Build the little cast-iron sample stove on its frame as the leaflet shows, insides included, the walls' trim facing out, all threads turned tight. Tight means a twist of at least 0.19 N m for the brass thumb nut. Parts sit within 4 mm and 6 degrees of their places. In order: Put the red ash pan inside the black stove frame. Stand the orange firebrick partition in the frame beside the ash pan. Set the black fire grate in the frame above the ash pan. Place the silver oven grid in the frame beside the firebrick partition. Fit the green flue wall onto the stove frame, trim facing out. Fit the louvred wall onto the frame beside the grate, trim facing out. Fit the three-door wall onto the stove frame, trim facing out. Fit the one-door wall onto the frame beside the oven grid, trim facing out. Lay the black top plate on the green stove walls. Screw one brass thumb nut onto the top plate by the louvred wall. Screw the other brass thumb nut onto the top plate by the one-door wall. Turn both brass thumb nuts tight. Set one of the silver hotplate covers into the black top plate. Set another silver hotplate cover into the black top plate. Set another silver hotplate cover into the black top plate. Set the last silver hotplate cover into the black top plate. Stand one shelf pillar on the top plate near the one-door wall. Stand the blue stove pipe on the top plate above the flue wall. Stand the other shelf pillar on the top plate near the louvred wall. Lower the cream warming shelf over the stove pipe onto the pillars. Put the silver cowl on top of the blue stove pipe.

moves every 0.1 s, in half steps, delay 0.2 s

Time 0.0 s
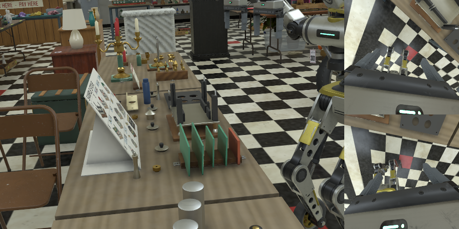C518 R568562723500600500451500587110e606517783 L586559643500600500451500587110e651518614

hold
R499500502
R496500505499502502500
R490502514499506504500
R483506522498508506500e510506515
R477508531498510508500e515508521
R472510540497514512500e517514528
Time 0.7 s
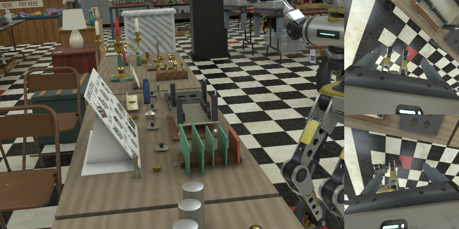C518 R567562725499600500453500588110e607518785 L586559643500600500451500587110e651518614

R468512547495516511500e518518534
R464518554494518513500e519524536
R463524558494518513500e520530539
R462528562494518515500e522536541
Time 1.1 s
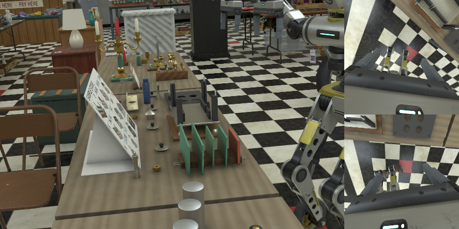C518 R561564733492600498461499592110e610520790 L586559643500600500451500587110e651518614

R462534562494518515500e520540541
R465542559494518515500e516546540
R465550551492516512500e513550537
R467556543492512512500e509554534
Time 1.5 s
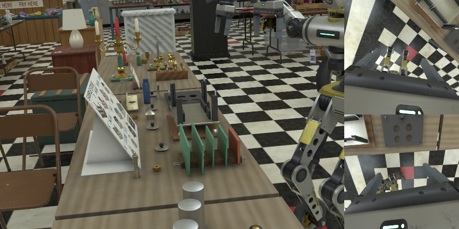C518 R553570746481598494474500597110e615528799 L586559643500600500451500587110e651518614

R468560533492508512500e505558528
R470562519494506513500e498558522
R470564504494502513500e493562519
R472562490494498513500e486562513
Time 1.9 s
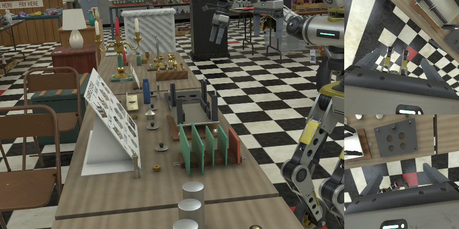C518 R546582756471595491483504598110e617540807 L586559643500600500451500587110e651518614

R474558474494494513500e480558505
R475554462494490513500e477554500
R476548450496486513500e474550497
R481540443496484515500e471542492
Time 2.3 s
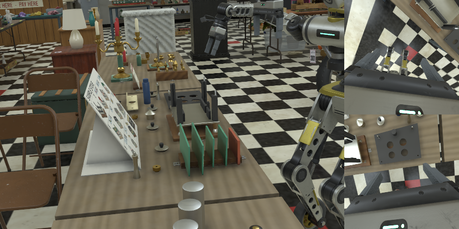C518 R540594755463592487483507598110e614553809 L586559643500600500451500587110e651518614

R484532438498484516500e470534488
R487524436498484516500e468526487
R491520435498482514500e469522483
R492512438498482514500
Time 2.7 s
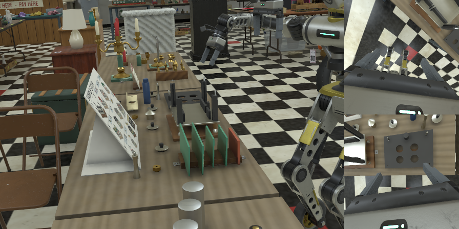C518 R535604742454586479470507595110e608563808 L586559643500600500451500587110e651518614

R495508443501482513500
R498504448501484513500
R500502454499488512500e483502487 Le500500500
R501502465500490508500
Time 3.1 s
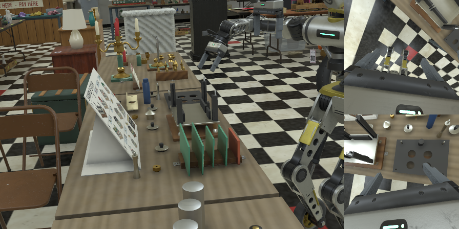C518 R533607729448581472457504590110e601567804 L586559643500600500451500587110e651518614

R500498469500490508500
R501502480501492504500
R500502492
hold
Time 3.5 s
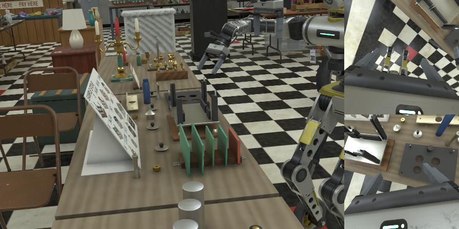C518 R533607720445577468449500586110e598568801 L586559643500600500451500587110e651518614

hold
L519512491501490498460
L543526481504480495460
L569540469506468493460
